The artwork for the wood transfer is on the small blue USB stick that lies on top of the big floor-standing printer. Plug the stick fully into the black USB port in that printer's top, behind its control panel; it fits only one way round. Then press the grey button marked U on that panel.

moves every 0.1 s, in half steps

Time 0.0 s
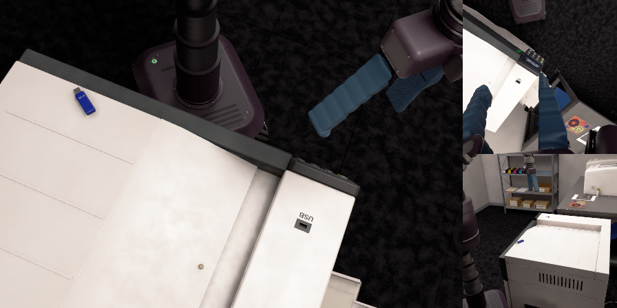C570 R565644324500600500592500539116e539538369

R499496503500500500460
R482500498500500500460
R458506489502498499460
R428514482504494499460
R403520480506492498460
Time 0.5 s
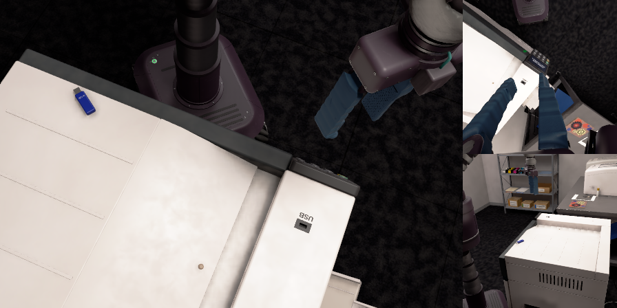C570 R554647321501600502591498542054e533539366

R391524482508494497467
R388524487508494497500
R387526492506492498500
R389526497506492498500
R389526504506494498500
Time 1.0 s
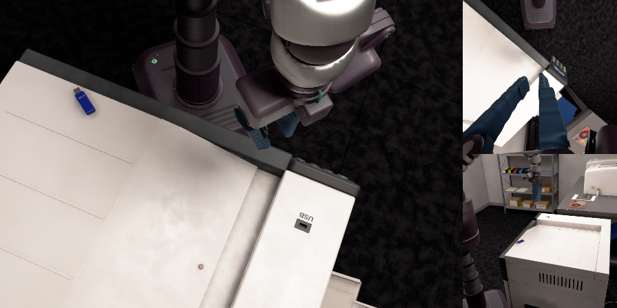C570 R523655317504599509588492547027e511544358

R389526508506494498500
R389528514505494496500
R393528519504494494500
R392528524504496494500
R393530528504496494500
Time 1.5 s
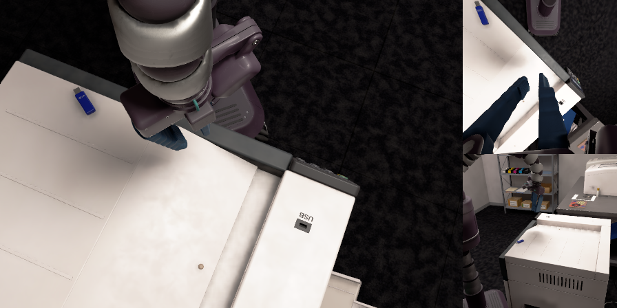C570 R493663321510599514584484551027e486550357

R395532533504494494500
R397530539504494494500
R403530545502496493500
R405534549502498493500
R407538555502498493500
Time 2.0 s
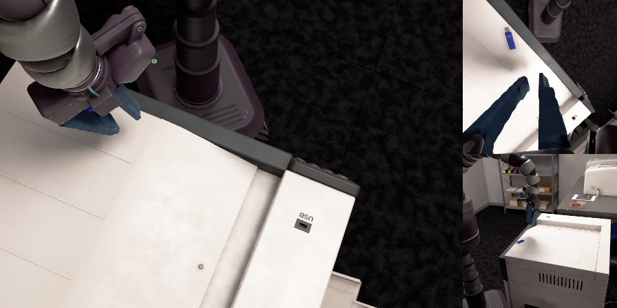C570 R465673332518597517581476554027e462558361

R411540555501496491500
R425538553499496492500e440540529
R444536542499498496500e455532522
R468530530500500500500e468520506
R481524519500500500500e479514501
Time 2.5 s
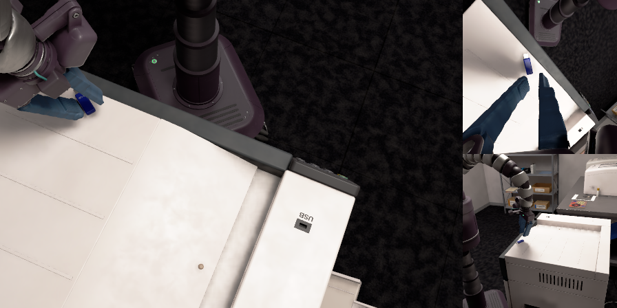C570 R449684342524596517578470555027e446567367

R493516511
R499506504
hold
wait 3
R501496504
R502494506
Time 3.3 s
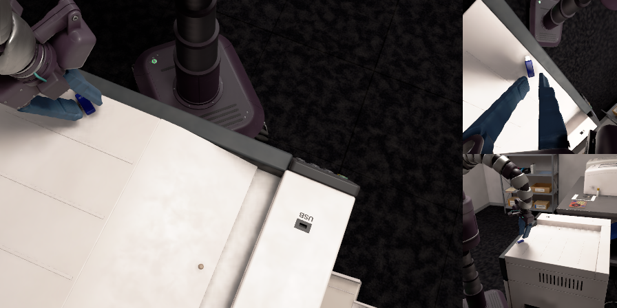C570 R449686343524596517578471556027e445568367

R502492506
hold
hold
hold
R501500504
R499504504
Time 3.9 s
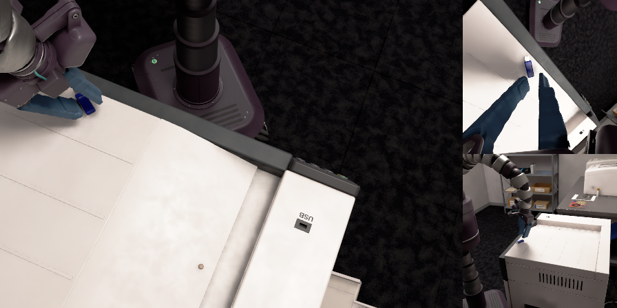C570 R449685343524596517578471556027e444568367

R497506505
R497506505
R497506505
R497506505
R497506505500502500500
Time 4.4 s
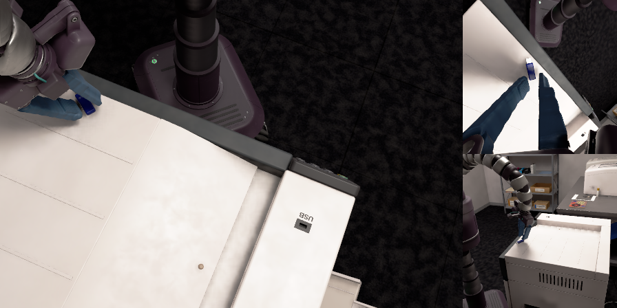C570 R448688344524596517578471556027e444570367

R497506505
R497506505
R497508505
R497508505498502501500
R497506505
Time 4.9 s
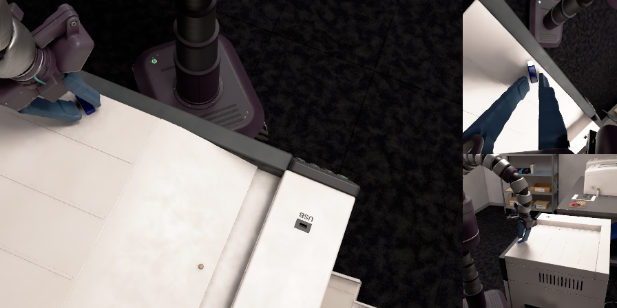C570 R447691344524596517579470554027e443572367

R499506504
R501508502
R501508502
R501508504
R503508503
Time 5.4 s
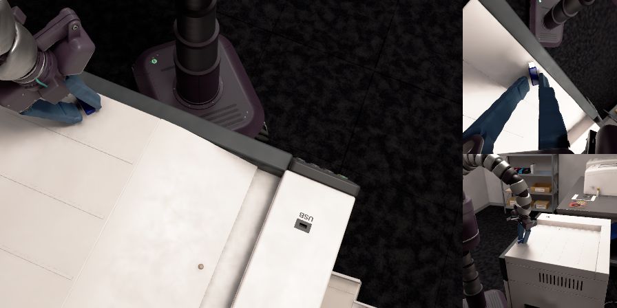C570 R447694345524596517579471554027e443574366

R503508503
R503508503
R501496504
hold
hold
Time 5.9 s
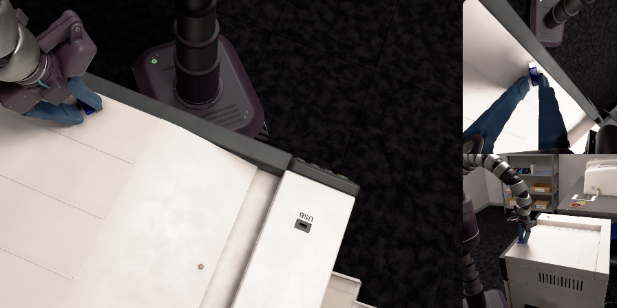C570 R447695345524596516579471554027e443575366

hold
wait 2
R501498504
R501502504
R501506504500500500473
hold
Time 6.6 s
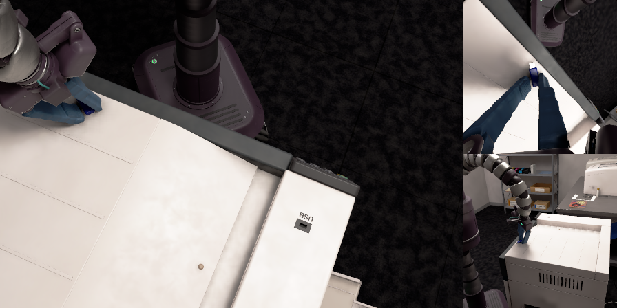C570 R447696345524596516579471554018e443575366

hold
hold
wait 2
R508480499
R517460488496500499500
R538450457487502500500
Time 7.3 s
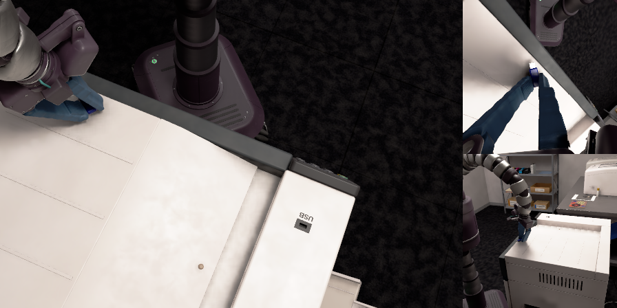C570 R448692343524596515579472555017e443572367

R557448426482506502500
R573462410477506501500
R580476405473508501500
R585484408470510499500
R589486407470510498500
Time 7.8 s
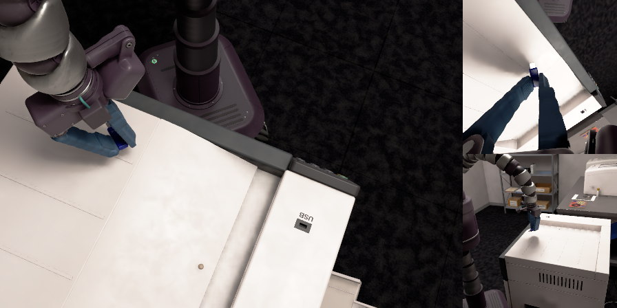C570 R468684320522597495583484554017e455565364

R592488410469512496500
R596490415470514493500
R600488420470514491500
R600488422468516492500
R603486425468518492500
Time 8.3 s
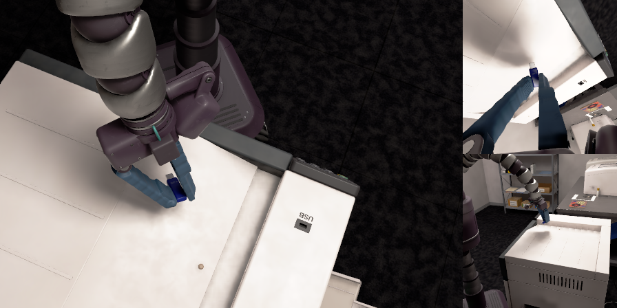C570 R494682297524592468589493546017e470566360

R603484431469520489500
R609484436468524486500
R609482440465526484500
R610480450463530485500
R609478459459536484500
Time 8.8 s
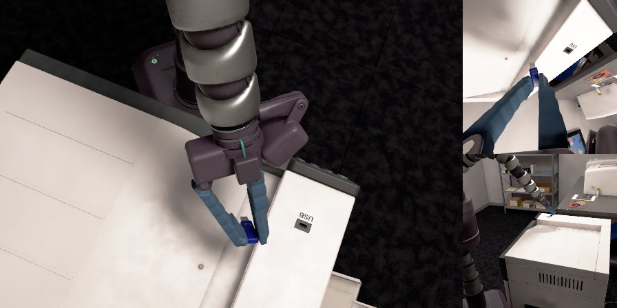C570 R523679279522577440596493526017e492570357

R594478477456538483500e596556516
R571478497457538485500e589566527
R547478516456538489500
R532484532455534492500
R518492536458528495500
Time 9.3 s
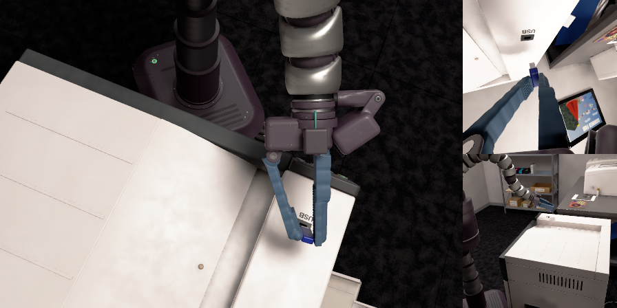C570 R542674279505546411599484497017e517586364

R508500535464520500500
R503512528475512502500
R499516515487506500500
R496514508
R496506506498502501500
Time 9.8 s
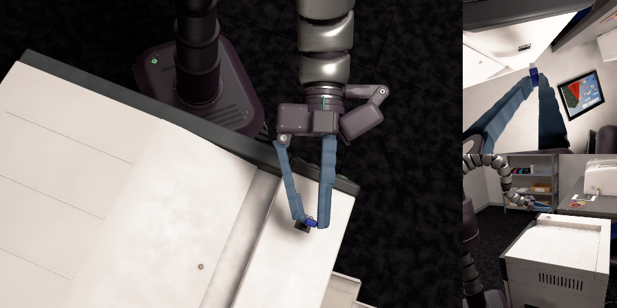C570 R544677284496529404598482490017e531600369

hold
R499498503
hold
hold
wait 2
R496496501
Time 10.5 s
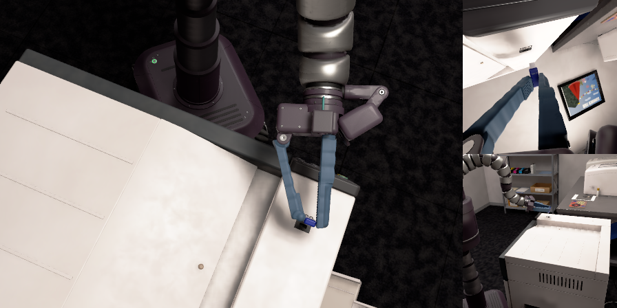C570 R543678285495529404598482490017e532600369

R496496499
R496496501
hold
hold
hold
R501498502498500501500
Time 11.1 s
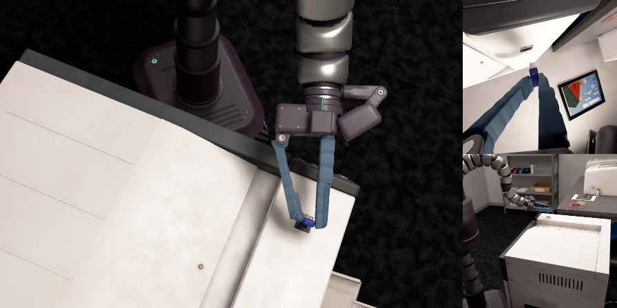C570 R543678284495528404598482490017e531600369

R501502504492500503500
R499504504489500504500
R499504504489502504500
R499504504487502504500
R499502504487502504500
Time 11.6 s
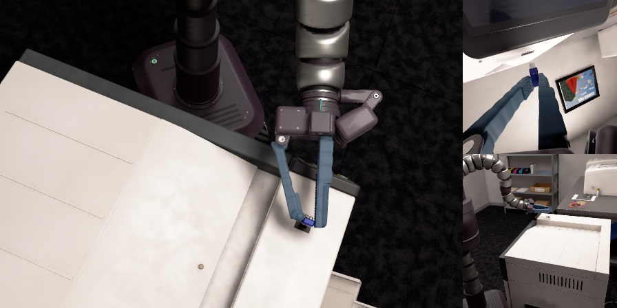C570 R543680285494518402598485491017e537608371

R500502506487502504500
R501506508489504506500
R501506508489502506500
R501504504492502503500
R499506503496502501500
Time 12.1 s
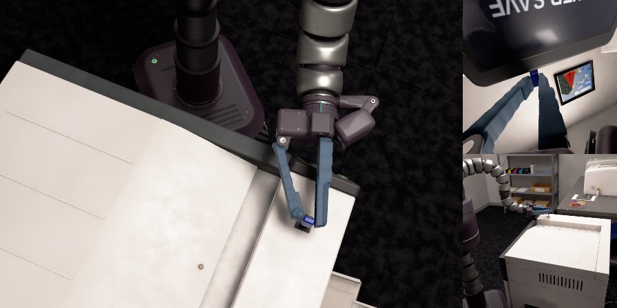C570 R544682286492509401599488491017e547618377

R499506504496500501500
R500506506496500501500
R499506503
R498506501
R496504499
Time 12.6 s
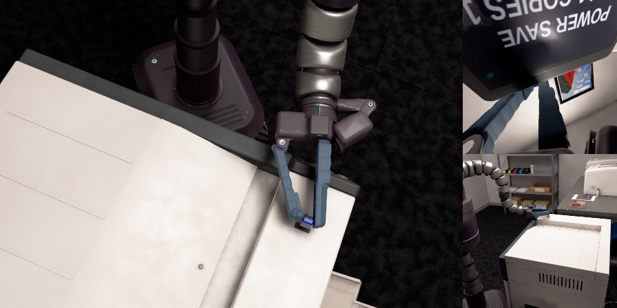C570 R544685286492507401599488491017e551623379

R494500500
R494500500499500503500
R496502499498500507500
R501502502497500509500
R503504503495500510500
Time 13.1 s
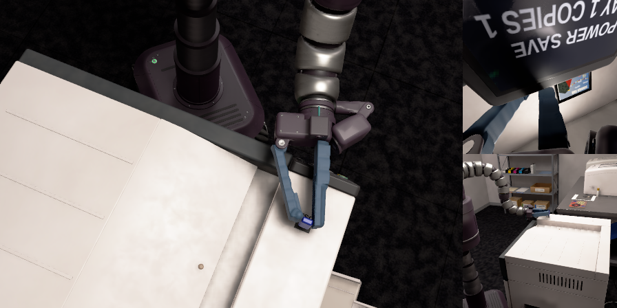C570 R544686286491505400599493491017e553626380

R505506503495500510500
R503508503496500508500
R503510503497500505500
R503514501
R501516502e509522514
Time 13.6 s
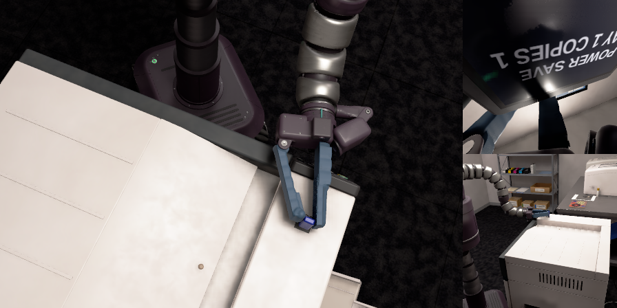C570 R544688287490501400600499490017e558632383

R501516502
R501516502
R500522500
R500526500504498499500
R499498498504500499500
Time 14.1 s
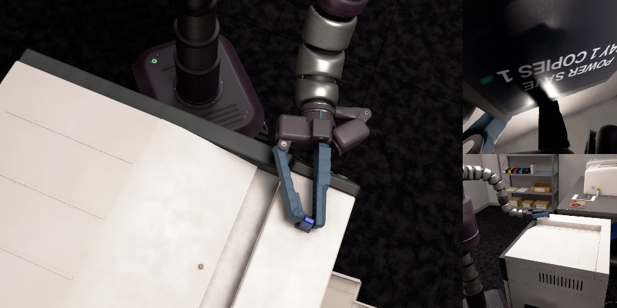C570 R545689287491500400600500491017e559636385

R499494498504500499500
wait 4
R499496503500500500500
hold
hold
hold
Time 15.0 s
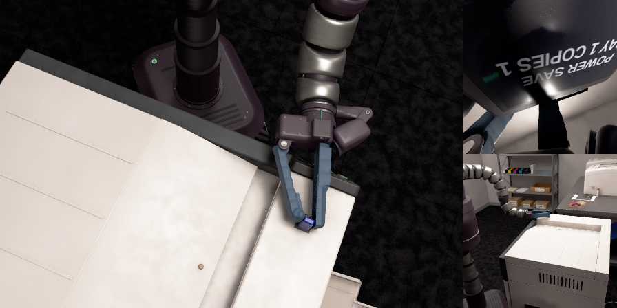C570 R545689287490502400600499490016e558633384

R498496501500500500510
hold
hold
hold
R497496505
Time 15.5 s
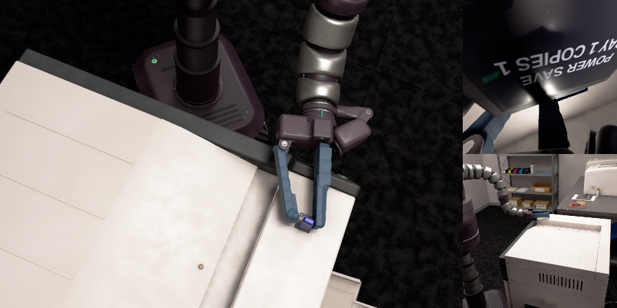C570 R545689287490502400600500490027e558633384

R503494514
R508492531499500498500
R513488557501500497500
R512488578503502497500
R507488589504504499500
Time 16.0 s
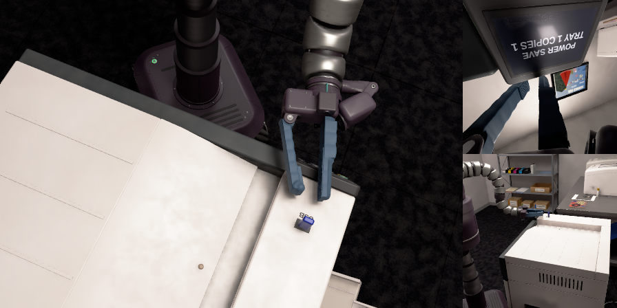C570 R547687301490505401599498490027e560628388

R504492592504504499500
R504490587501504497500
R502500588502504499500
R503506585502504499500
R503520585502506499500
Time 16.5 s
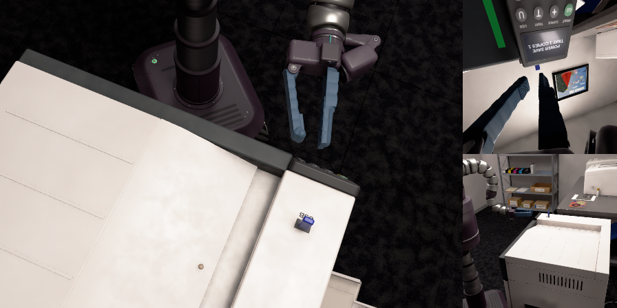C570 R549688325488509401599498487027e567624402

R503538573502506499500
R505556558504504499500
R499572530506504498500
R496578506
R493566492506504498500
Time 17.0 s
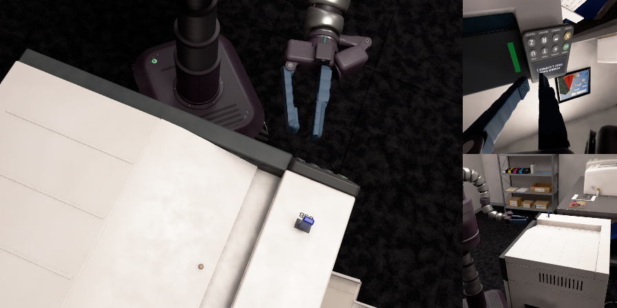C570 R550706334485510402599497484027e579643426

R492552488508504497500e504538499
R492534488
R490520491e499508479
R495508497
hold
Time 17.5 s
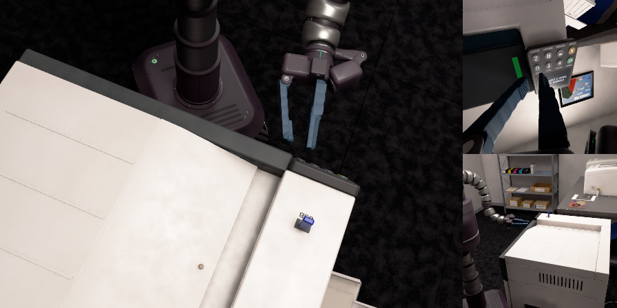C570 R549713332483513402598497483027e579650425

R498496501502500499500
hold
R496498501
R496498501
R495500497
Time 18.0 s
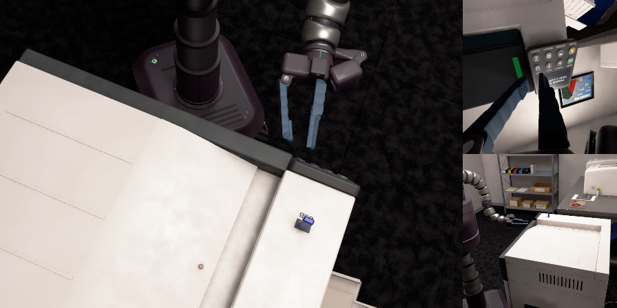C570 R548713332483514402598497483027e579649424

R494504494
R492504494
R492504494e498506488
R492504494e499506485
R492506494e496506489
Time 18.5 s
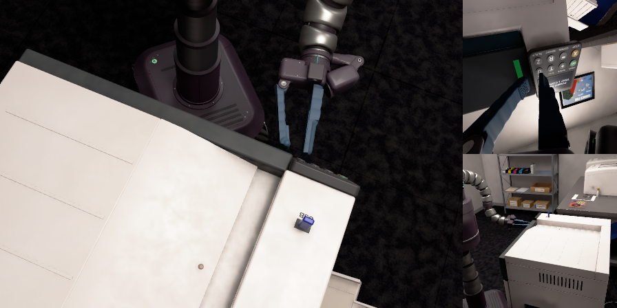C570 R547715329483513402598497482027e578651422

R491504497e496508487
R494502496
R494500494
R496500495e497500486
R496500495e498502482
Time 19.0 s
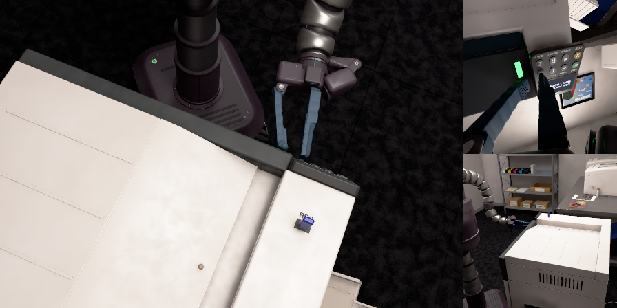C570 R546716328483513402598496483027e577652419

R494502494
R493502492
R492504490
R497498499500500500500
hold
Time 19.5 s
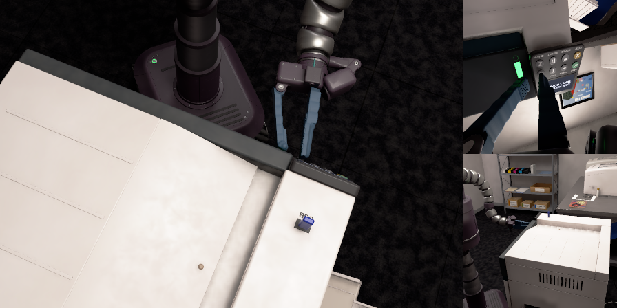C570 R546716328484513402598496483027e577652418

R496498499
R496498499
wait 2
R496496501
R503488514
R508476529500502500533
R519462549
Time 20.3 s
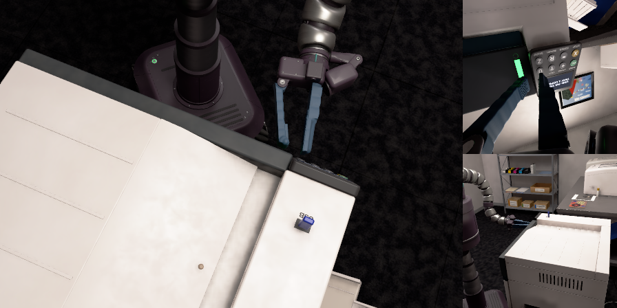C570 R547714331483514402598497483031e579650420

R526452563
R526452563
R520458552
R517468537
R507480521
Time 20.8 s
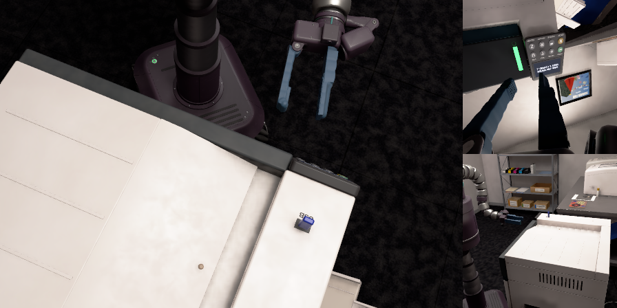C570 R553703346483514402598497483060e586639432

R501488510
hold
hold
hold
hold
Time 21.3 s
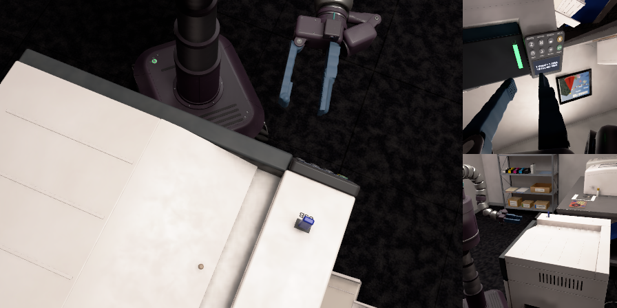C570 R554702347483513402598497482060e587639434

hold
hold
hold
hold
hold
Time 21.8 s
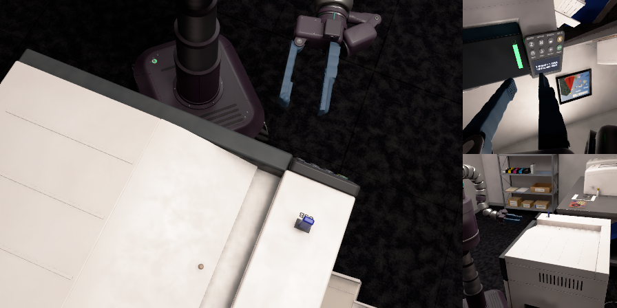C570 R554702347483513402598497482060e587639434

done
